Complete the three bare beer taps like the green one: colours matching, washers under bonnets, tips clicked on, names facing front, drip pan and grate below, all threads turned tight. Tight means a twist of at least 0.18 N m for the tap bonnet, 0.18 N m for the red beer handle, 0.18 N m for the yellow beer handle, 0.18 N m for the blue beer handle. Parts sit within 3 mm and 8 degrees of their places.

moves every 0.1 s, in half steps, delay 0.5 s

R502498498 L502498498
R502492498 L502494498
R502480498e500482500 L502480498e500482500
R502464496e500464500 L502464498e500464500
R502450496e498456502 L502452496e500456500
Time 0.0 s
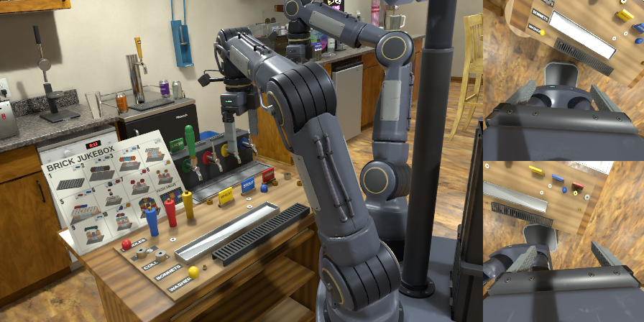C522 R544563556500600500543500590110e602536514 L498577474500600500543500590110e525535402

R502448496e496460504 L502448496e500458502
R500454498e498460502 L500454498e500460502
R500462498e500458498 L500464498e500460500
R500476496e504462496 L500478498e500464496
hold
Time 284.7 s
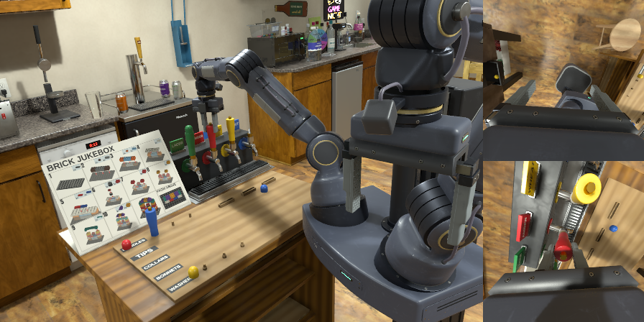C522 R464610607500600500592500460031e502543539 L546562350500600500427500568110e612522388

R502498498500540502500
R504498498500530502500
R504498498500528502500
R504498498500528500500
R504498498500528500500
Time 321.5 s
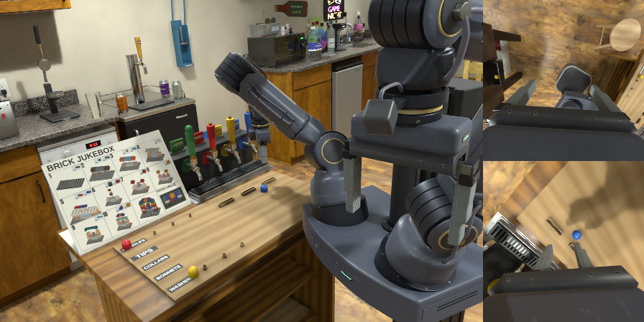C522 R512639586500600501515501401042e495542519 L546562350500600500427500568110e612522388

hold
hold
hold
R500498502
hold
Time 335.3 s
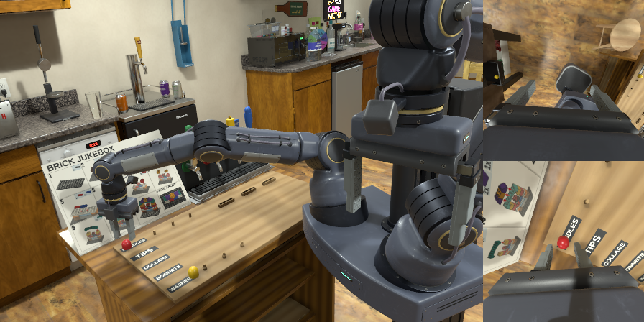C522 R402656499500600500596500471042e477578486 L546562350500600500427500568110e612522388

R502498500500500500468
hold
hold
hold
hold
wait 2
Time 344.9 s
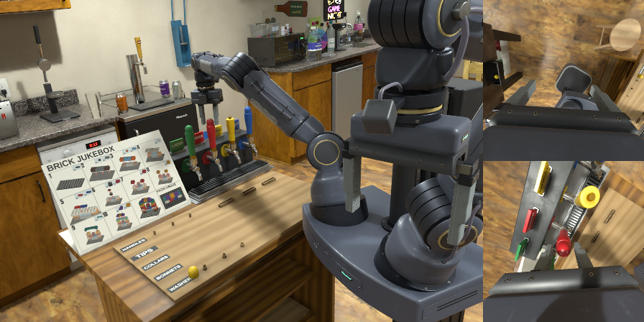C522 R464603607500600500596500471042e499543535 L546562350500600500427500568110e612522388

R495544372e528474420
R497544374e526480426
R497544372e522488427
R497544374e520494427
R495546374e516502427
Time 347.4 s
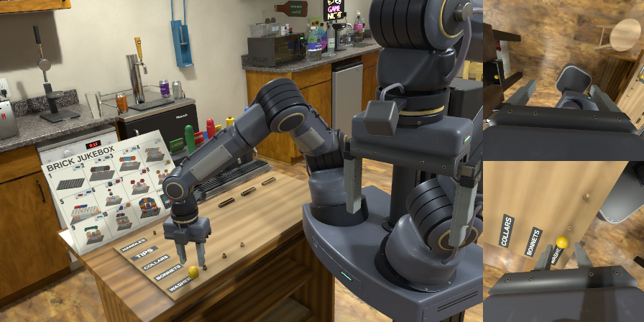C522 R458654460500600501596500471042e521549450 L546562350500600500427500568110e612522388

R498498506
hold
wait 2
R500520502
R500540502
R500540502
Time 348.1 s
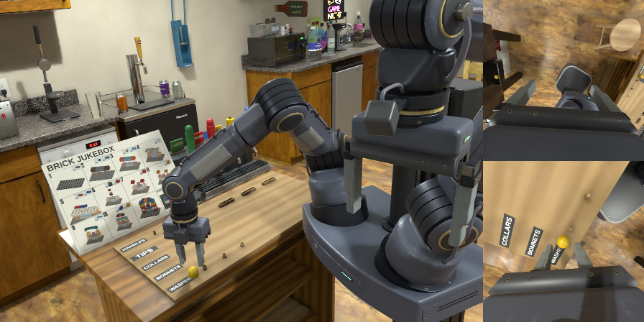C522 R458654461500600500596500471042e521549450 L546562350500600501427500568110e612522388

R500530502
R502516502
hold
hold
R500498502500500500468
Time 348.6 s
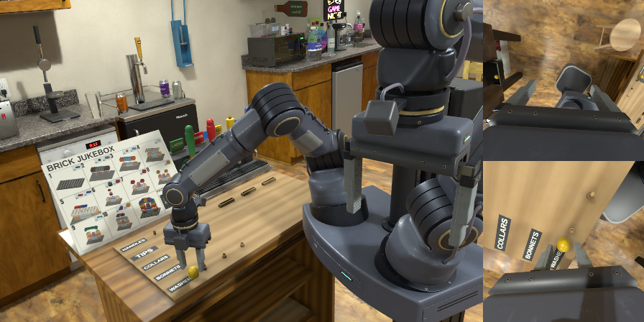C522 R458660461500600500596500471042e518552449 L546562350500600501427500568110e612522388

hold
hold
hold
hold
hold
hold
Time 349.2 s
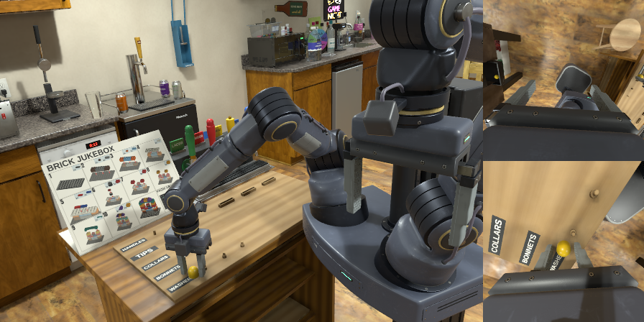C522 R458662461500600500596500471038e517553449 L546562350500600501427500568110e612522388

hold
R502472506
R505444516
R509428548e522454527
R513426583e514448541
R516432607e507446554
R519444615e501452556
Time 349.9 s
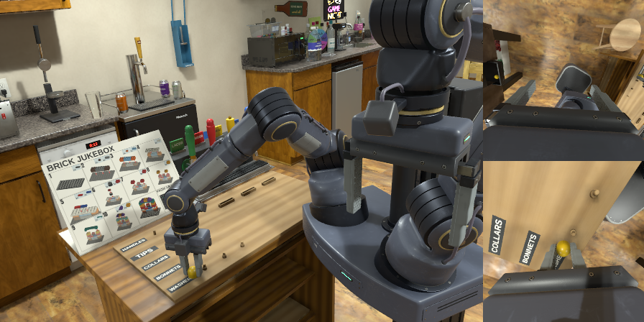C522 R458662461500600501596500471026e517553449 L546562350500600501427500568110e612522388

R519454619e497458558
R519458623500500500500e494462562
R521460623
R521460621
R521462621
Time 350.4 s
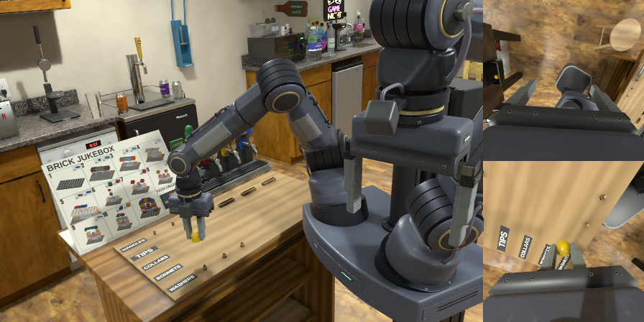C522 R460643479500600500596500471026e521541458 L546562350500600501427500568110e612522388

R519462623
R519460625
R519460623
R521460621
R521460621
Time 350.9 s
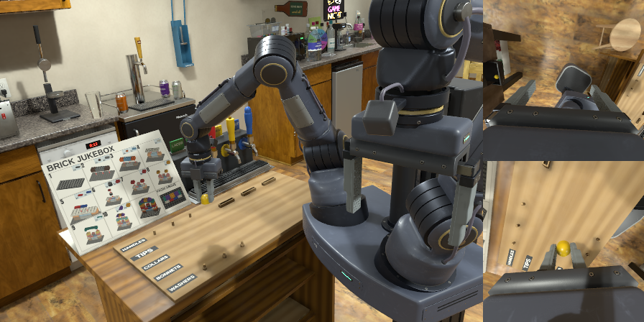C522 R465632512500600499596500471026e520530476 L546562350500600501427500568110e612522388

R519460621e488500563
R519460621
R519462619
R521460623
R521460621
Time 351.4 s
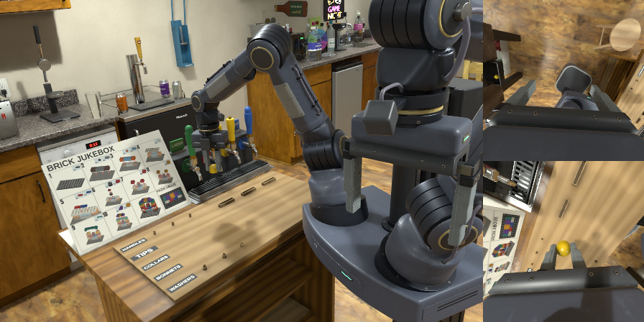C522 R470622545500600500596500472026e519525495 L546562350500600501427500568110e612522388

R521460625
R521462623
R521462623
R521462619
R522466613
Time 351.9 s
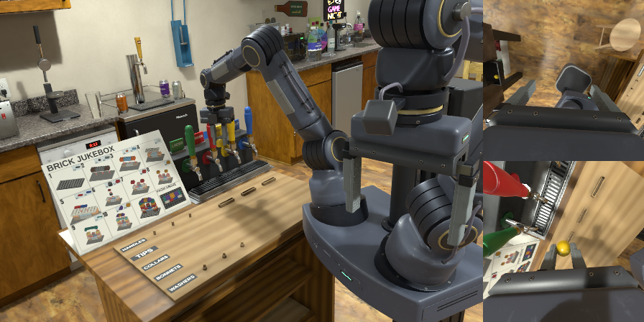C522 R475611578500600500596500472026e515526514 L546562350500600501427500568110e612522388

R519476595
R516484573
R511492545
R508498528
R505502512
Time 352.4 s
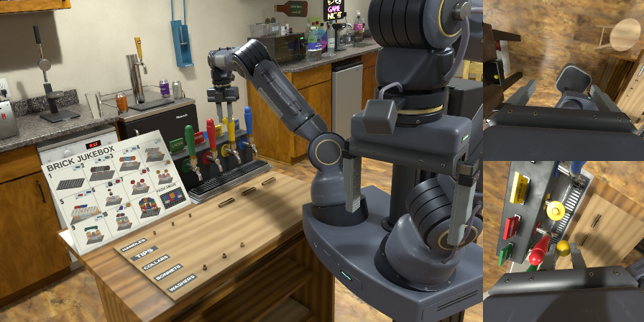C522 R480600613500600499596500472026e506539539 L546562350500600501427500568110e612522388

hold
hold
hold
hold
hold
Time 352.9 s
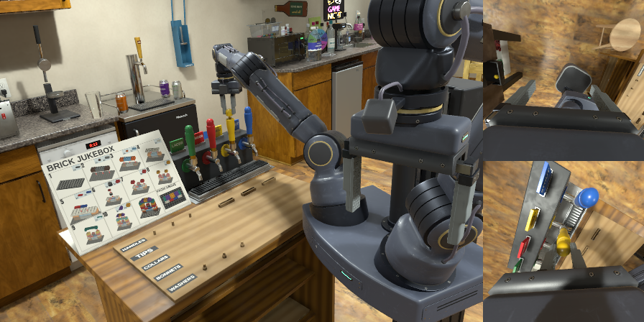C522 R482599624500600500596500472026e506546550 L546562350500600500427500568110e612522388

R504496496
hold
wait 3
R502500498
R502502498
R502504498
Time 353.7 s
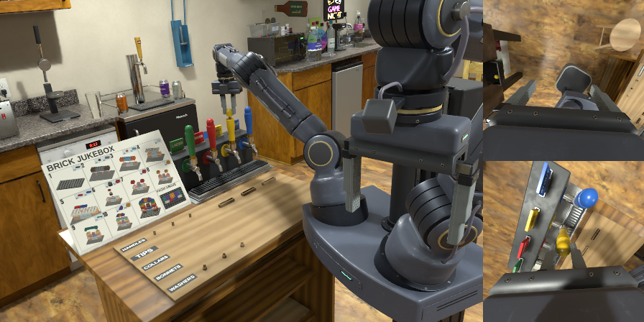C522 R482599624500600500596500471026e506546550 L546562350500600500427500568110e612522388

R502506498
R502508498
R502510500e490506497
R502512500
R502514498
R502518498
R502522498
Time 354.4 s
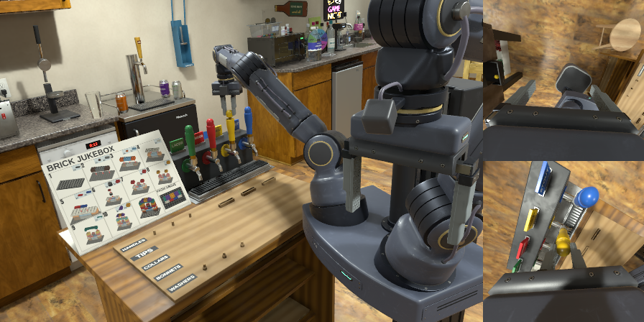C522 R482600624500600500596500471026e506546549 L546562350500600500427500568110e612522388

R502526498
R502528498
R502532498
R502536498
R502532498
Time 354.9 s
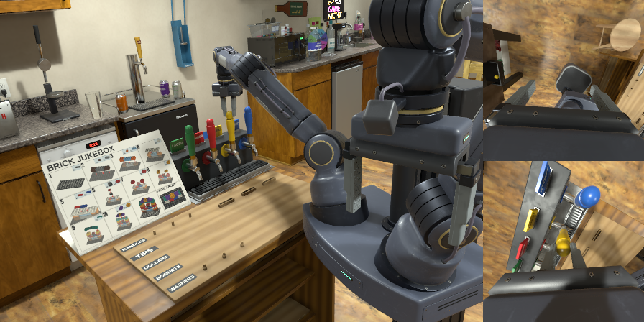C522 R482601624499600501596501471026e505546549 L546562350500600500427500568110e612521388

hold
hold
R502520498
R502510498
R504502498
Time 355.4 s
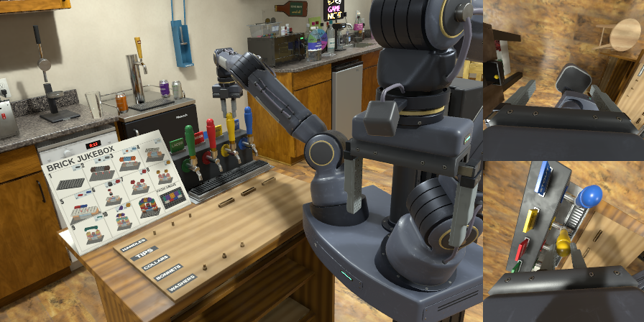C522 R482603624499600501596501472026e504547549 L546563350500600501427500568110e612521388

R504494498
hold
hold
hold
R504498498500500500500
hold
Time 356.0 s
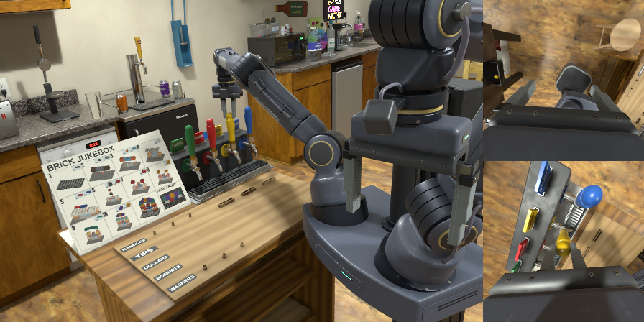C522 R482603624499600500596501471026e505547549 L546562350500600500427500568110e612522388

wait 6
R502498498500500500516
hold
hold
hold
hold
hold
R504472500
R504444498
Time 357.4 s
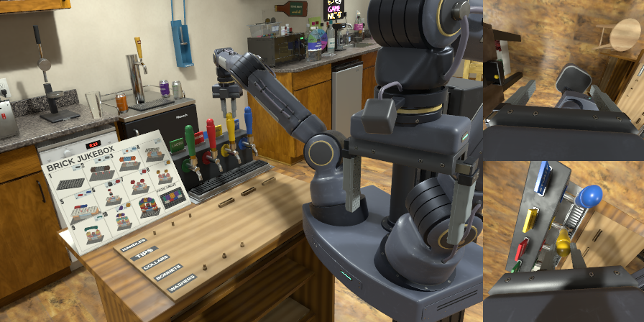C522 R482603624500600500596501471035e505546549 L546562350500600500427500568110e612521388

R510418491
R519408481500500500538
R534416464
R549440449
R555470441
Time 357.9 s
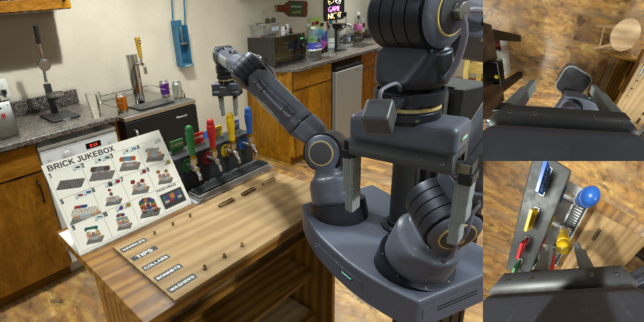C522 R482599624500600500596500472042e505546549 L546562350500600500427500568110e612521388

R555494441e546440435
R553510445e557448445
R549516449e574452458
R540518460e573462474
R532518466e553474479
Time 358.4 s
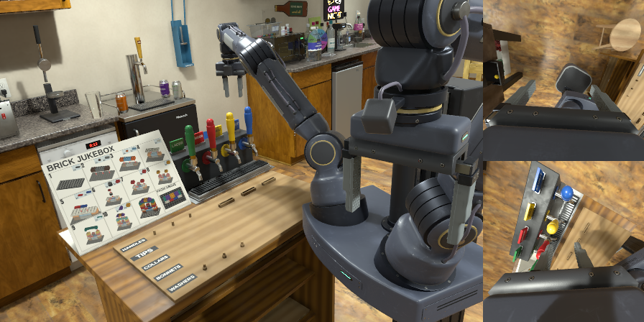C522 R492579614499600501596501472053e515533540 L546562350500600500427500568110e612521388

R528518468498500498500e521484473
R526514468e492492462
R524512471e480498457
R524510473e478500459
R525510477e480502465
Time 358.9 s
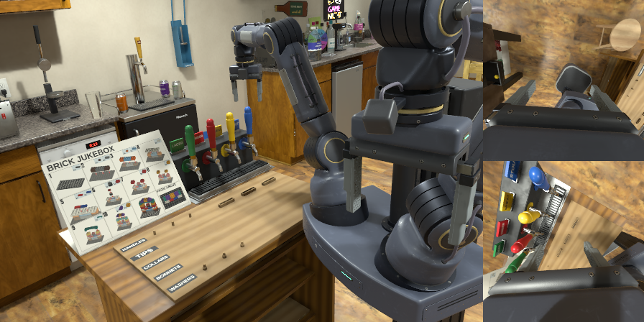C522 R504584602499600500596501471080e533521529 L546562350500600500427500568110e612521388

R521508481500500500500e484502473
R513506487e491502482
hold
hold
hold
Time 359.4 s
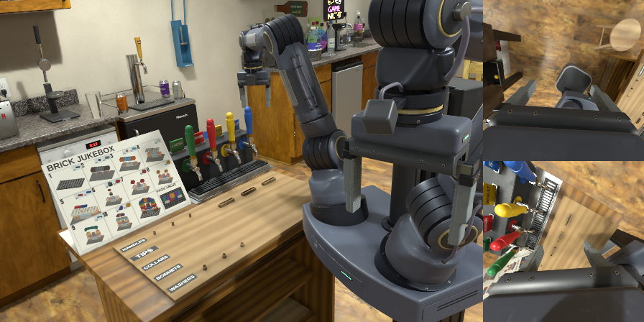C522 R509587595500600500596500471080e530520521 L546562350500600500427500568110e612521388

hold
hold
R500500500
hold
hold
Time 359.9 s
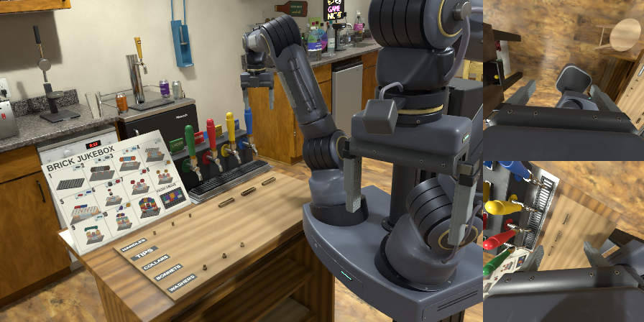C522 R512588593500600500596500471080e528521517 L546562350500600500427500568110e612522388

hold
hold
hold
hold
hold
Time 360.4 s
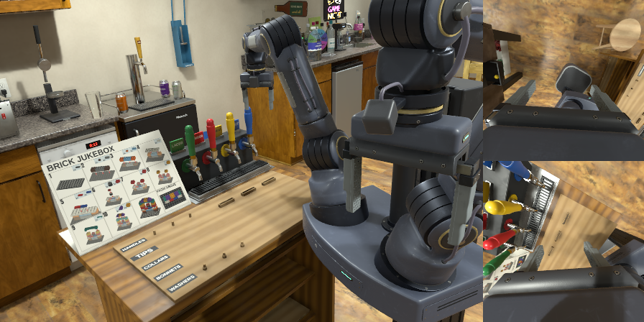C522 R511588593500600500596500471080e528521517 L546562350500600500427500568110e612522388

done
